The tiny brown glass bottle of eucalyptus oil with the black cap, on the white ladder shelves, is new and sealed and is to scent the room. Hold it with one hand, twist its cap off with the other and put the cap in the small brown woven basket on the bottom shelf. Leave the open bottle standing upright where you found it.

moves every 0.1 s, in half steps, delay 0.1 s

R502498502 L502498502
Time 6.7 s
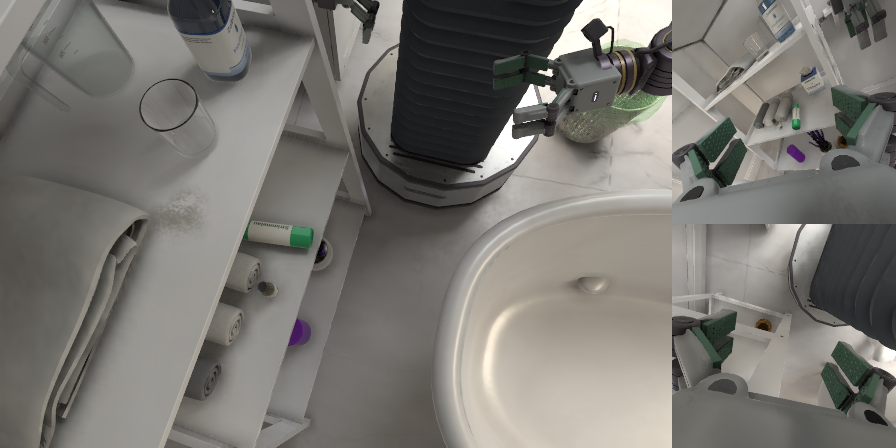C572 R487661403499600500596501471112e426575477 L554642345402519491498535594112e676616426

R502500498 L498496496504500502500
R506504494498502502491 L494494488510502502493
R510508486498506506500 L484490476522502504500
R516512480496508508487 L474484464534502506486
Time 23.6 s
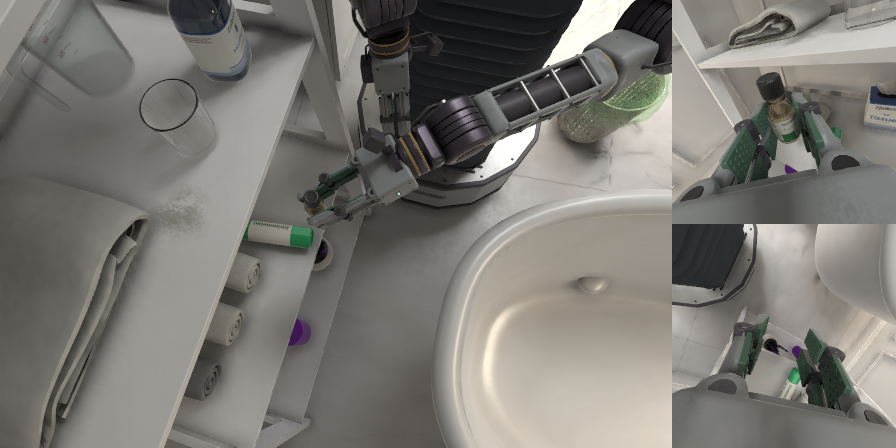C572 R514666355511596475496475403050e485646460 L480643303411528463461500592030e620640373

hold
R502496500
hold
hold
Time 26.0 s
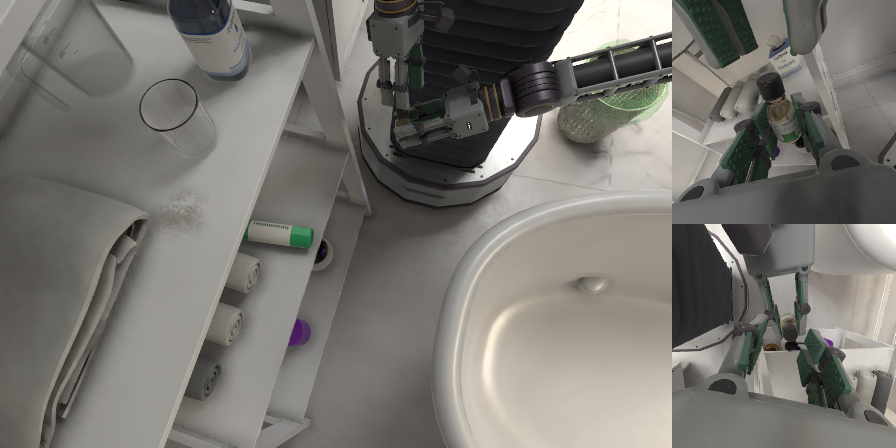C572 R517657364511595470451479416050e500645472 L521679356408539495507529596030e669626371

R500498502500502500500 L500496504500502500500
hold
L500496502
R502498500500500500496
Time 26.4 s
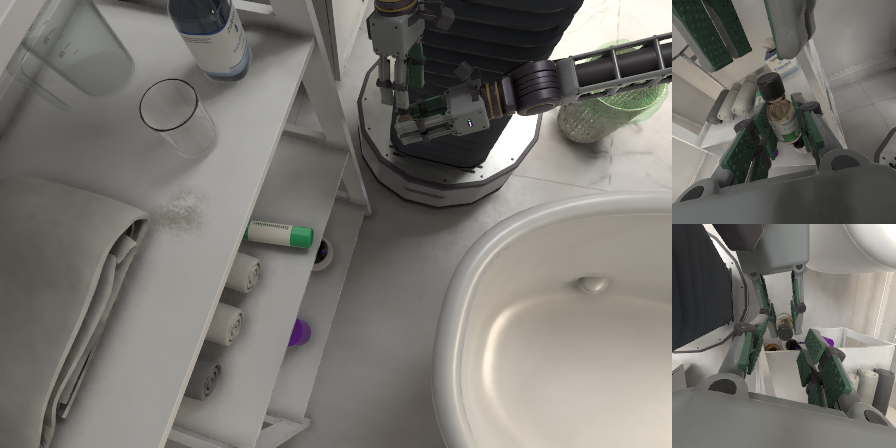C572 R517657364511595470449479416050e501645472 L521679357408539497510529595030e669625370

R502506498
R502514494500500500488
R502522492e492500498
R504526490500500500486
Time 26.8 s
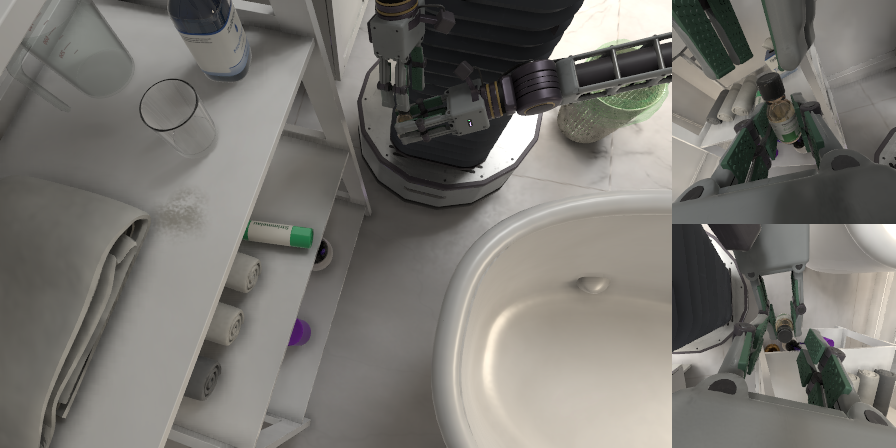C572 R517659363511595470449479416050e501645472 L521679357408539497510529595030e669625370

R504522492
R502512498
R500504500
hold
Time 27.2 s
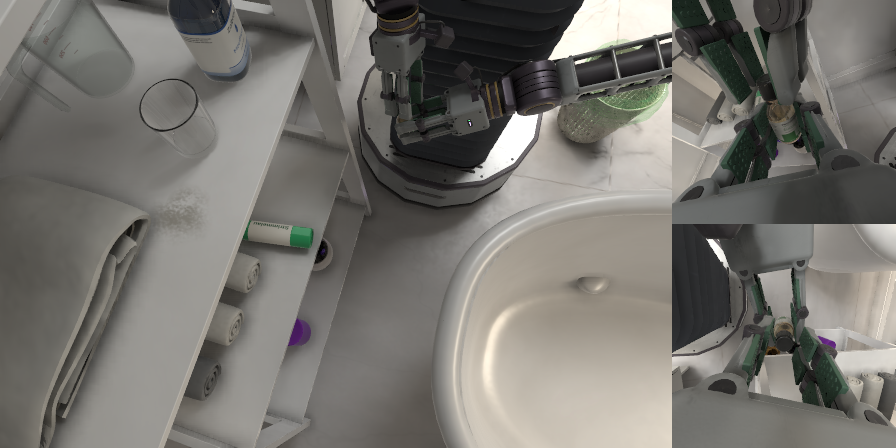C572 R518664361511595470449479416036e500645472 L521679357408539497510529595030e669625370

hold
R500496502500500500477
hold
hold
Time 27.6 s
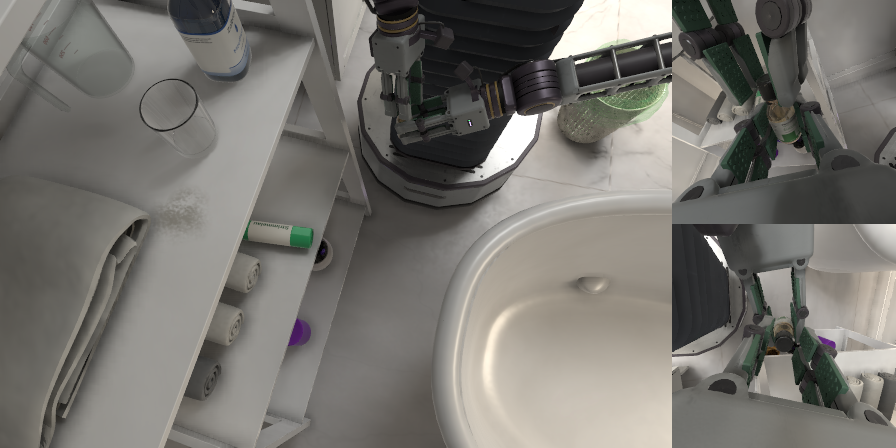C572 R518664361511595470449479416033e500645472 L521679357408539497510529595030e669625370

hold
hold
hold
R500498502500500500490
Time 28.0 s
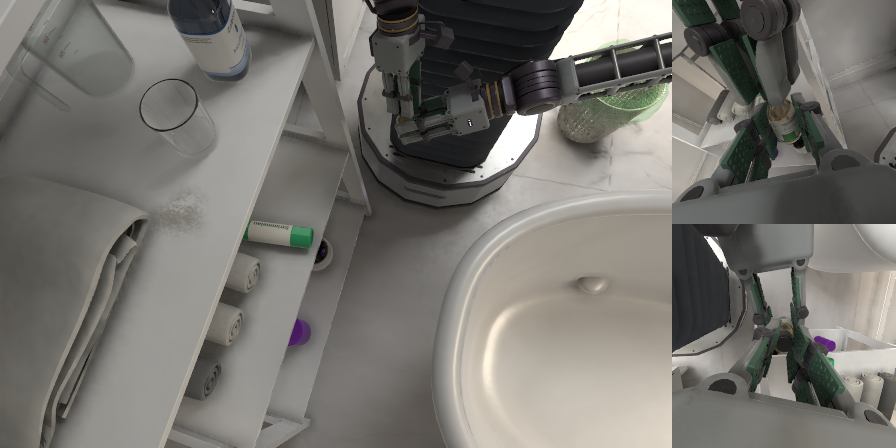C572 R518664361511595470449479416020e500645472 L521679357408539497510529595030e669625370

hold
hold
hold
hold
R500498502498488504500
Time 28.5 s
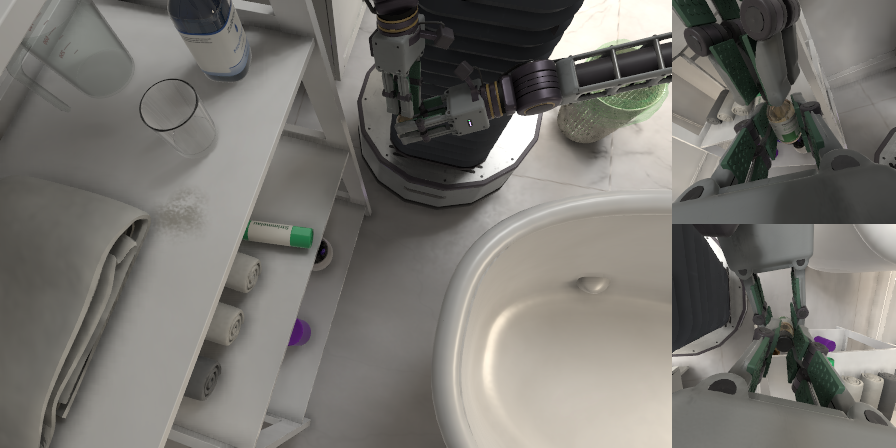C572 R518664361511595470449479416020e500645472 L521679357408539497510529595030e669625370

R500498502496474508500
R500498504494454514500
R500498504492434522500
R500496504490416528500e396486476
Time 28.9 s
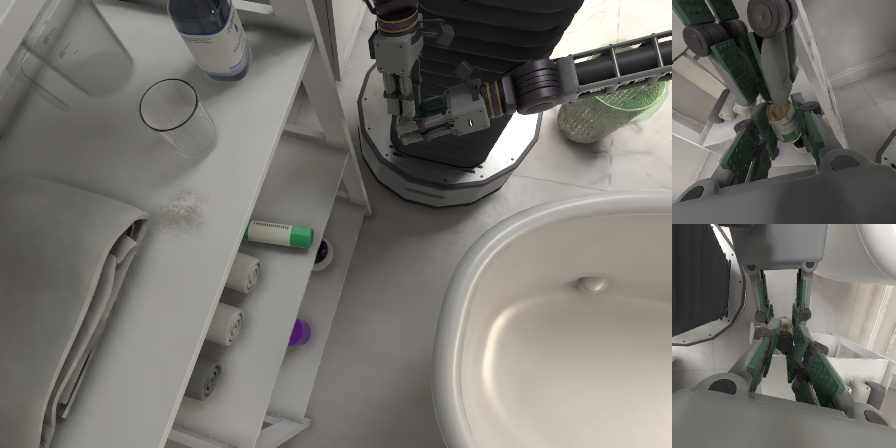C572 R518664361511595470465475410020e495644471 L521679357408539496508529595030e670626372

R500496502488404532500
R500496502488402532500
R500496504488402530500
R502496504486402530500
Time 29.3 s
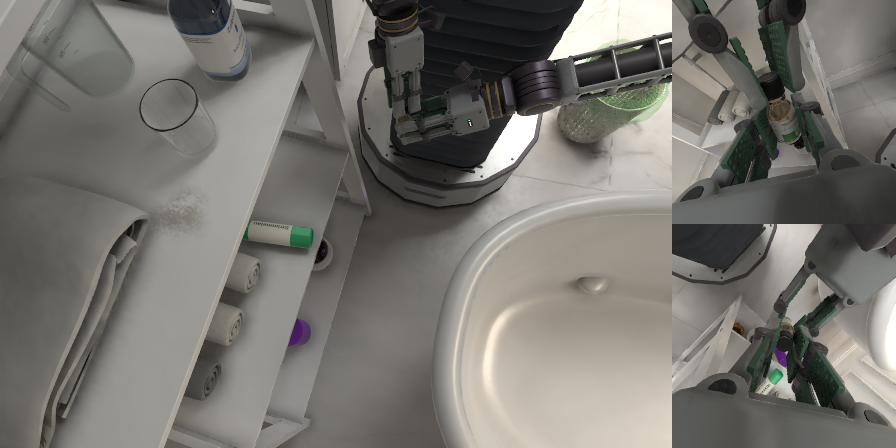C572 R518664361511595470534468412020e473640466 L521679357408539497509529595030e669625370

R502496504486404532500
R502496504488404532500
R500496502488404530500
R500498502486404530500
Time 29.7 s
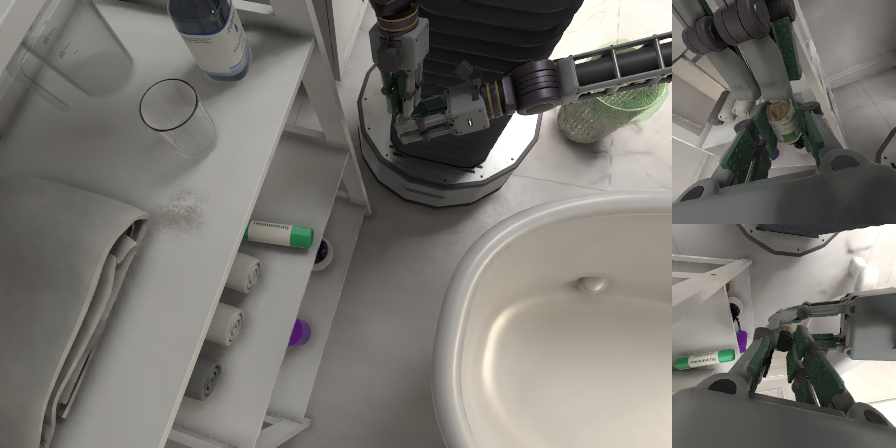C572 R518664361511595470590478462020e455632458 L521679357408539497510530595030e670625370

R500496504486404530500
R502496504488406530500
R502496502488408530500
R502496502488408528500
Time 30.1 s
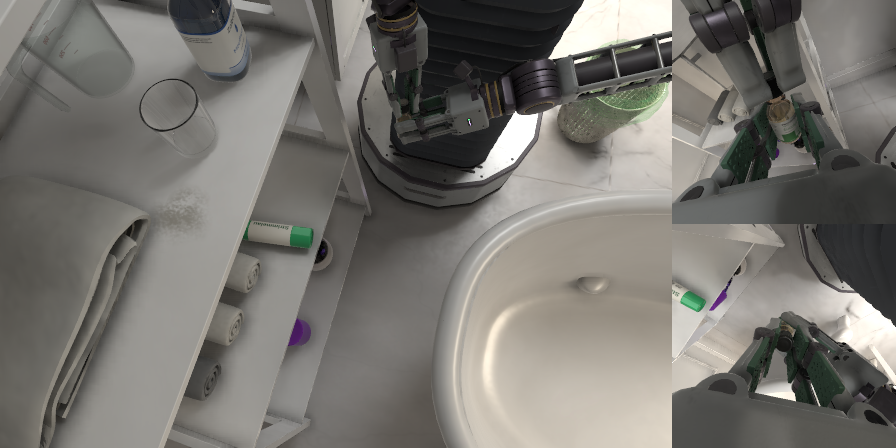C572 R517664361511595470595499532020e443623451 L521679357408539497510530595030e669625370

R500496502488410526500
R502496504488412526500
R502496504488412526500
R502496504488412526500
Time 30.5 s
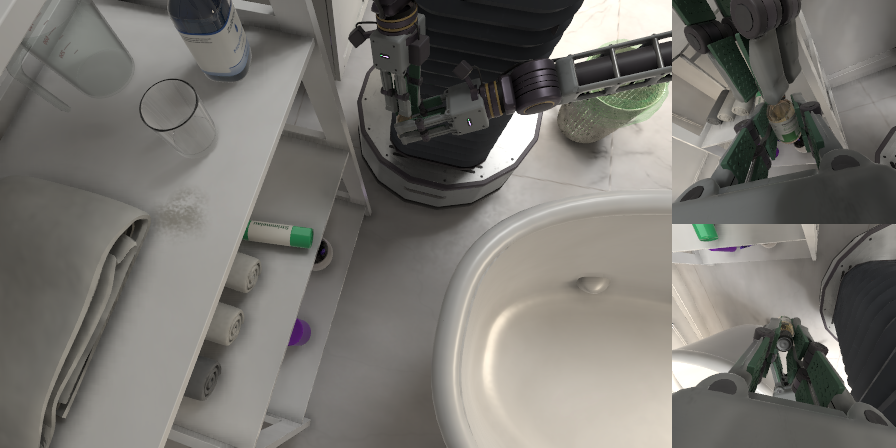C572 R517663361511595470552520583020e436616445 L521679357408540497510530595030e669625371

R502496504488412526500
R502496504490412526500
R502496504490412526500
R502496504490414526500
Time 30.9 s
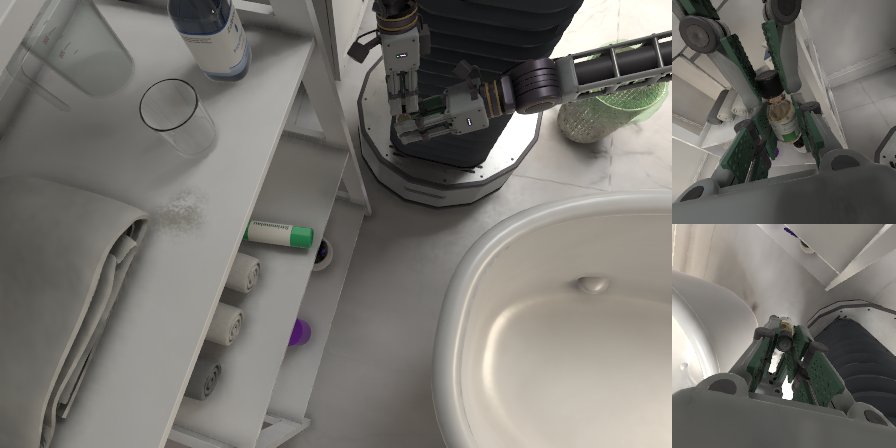C572 R517663361511595470486531594020e432610440 L521679357408540497510530595030e669625371

R502496504490416526500
R502496504490416526500
R502494504490416524500
R502494504492418524500
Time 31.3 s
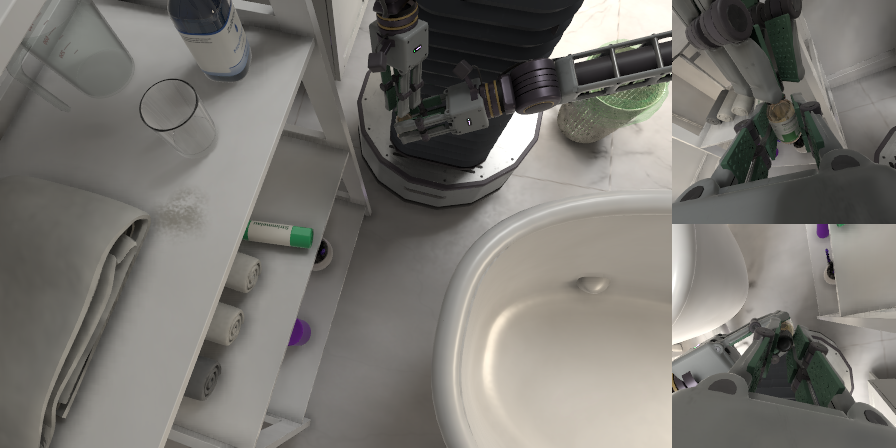C572 R517663361510595469428528563020e429605436 L521679358408540497510529595030e669625371

R502492506494432520500
R502490506494452514500
R502490504496474508500
R502492504500490504500
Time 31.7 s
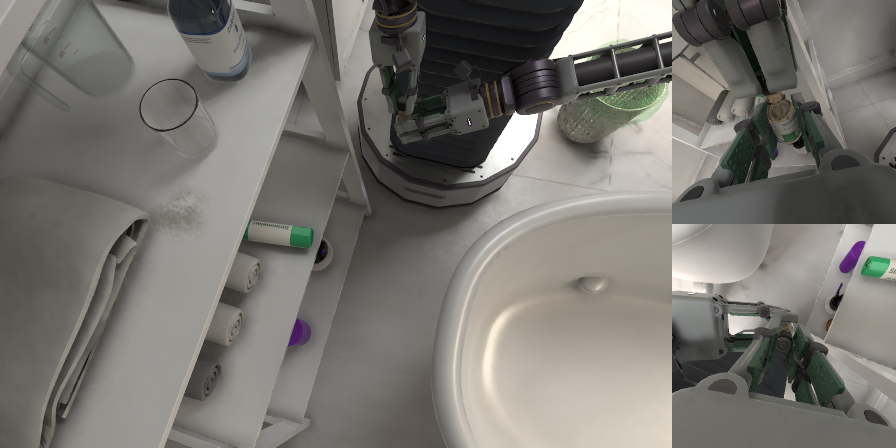C572 R517662362511595469403517518020e427600434 L521679358408539498510529595030e669625370

hold
R502496504
hold
hold
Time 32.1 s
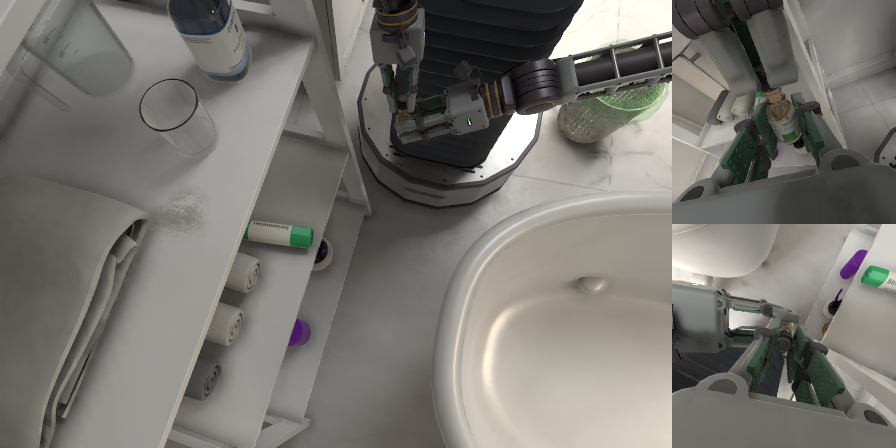C572 R517661362511595470402516514020e427600433 L521679358408539497510529595030e669625370

R502496504 L502500498
R502492504 L502502496
R500488506 L502506496
R500486506 L502508494
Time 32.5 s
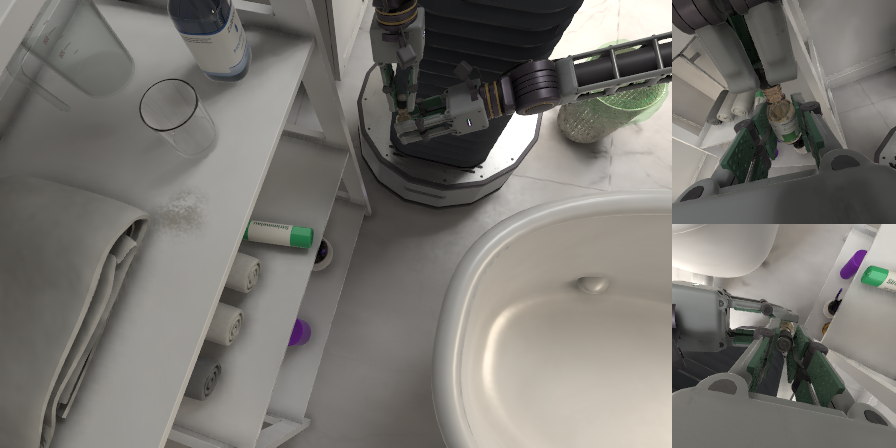C572 R517661362511595470402516514020e427600434 L521679357408539497510529595030e669625370

R500488506 L500508494
R498494512498500500500 L496506486
R494510520 L486498474502498502500
R490526528496500500500 L476486464504496502500
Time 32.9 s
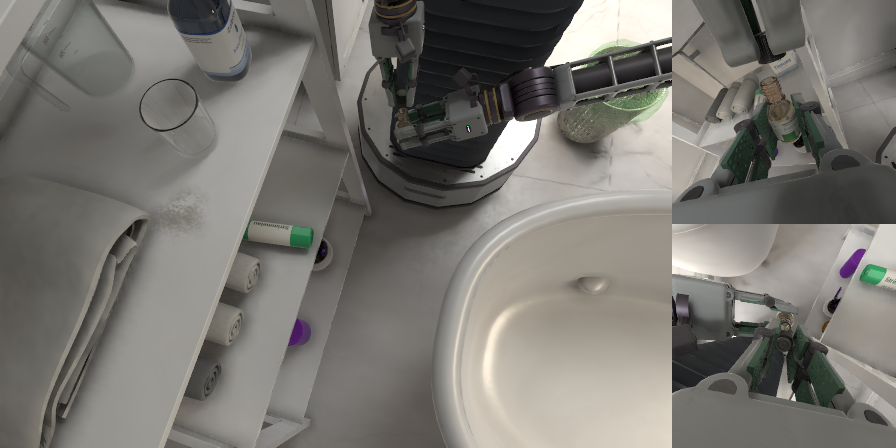C572 R517659364511595470402516514020e426599435 L521681355408539497509529595030e668624367

R486544536494500500500 L470476452506496502500
R482554540492500502500 L464468446506496502500e466478446
R480560540488500502500 L462460446508496502500
R476562540486500504500 L462454446508494504500
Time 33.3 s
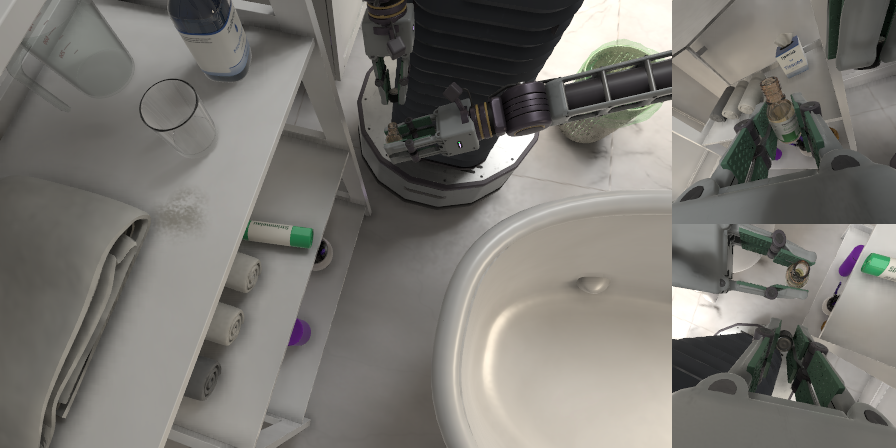C572 R513668371510594466402516513020e424597443 L514677345407538496506525597030e662621359

R472562540484500506500 L464450450508494504500
R470562540484504508500 L466446456508494504500
R466560536482508508500 L468440458508494504500
R462558534482510510500 L468436462508492506500
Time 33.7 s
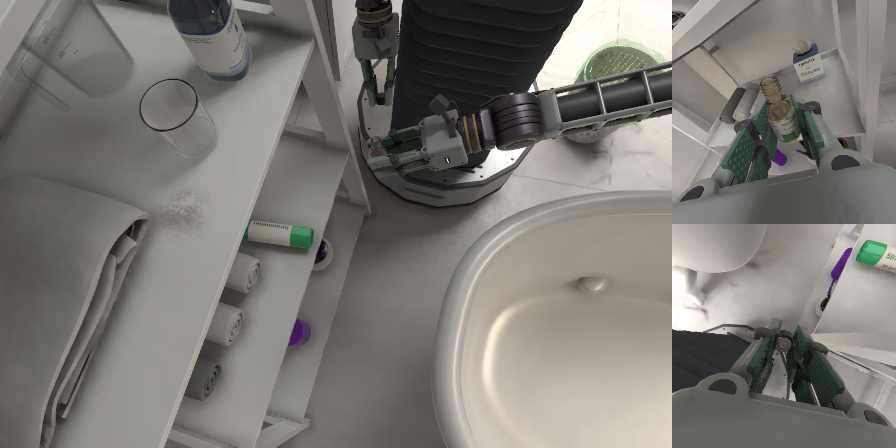C572 R507682379506589456402513512019e423596453 L506667334407536495502519598030e656618351

R460556532482514512500 L468434464510490506500
R456556530480520514500 L466434466510490506500
R454554528482526516500 L466434468508488506500
R452552526482530516500 L466434468508484506500e464532520
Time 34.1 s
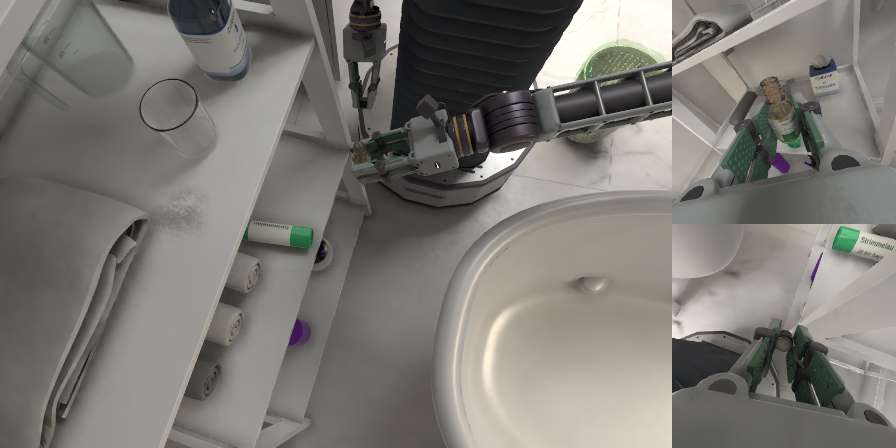C572 R498695386494582444403507521019e425598460 L498654325406533491495512599030e650619350

R450552522484532514500 L464438464510482506500e456536526
R450554518488534514500 L462442462510480508500e448538530
R454550514492532512500 L466452466508480506500e446536530
R460542512492528510500 L472462470506482504500e450532528
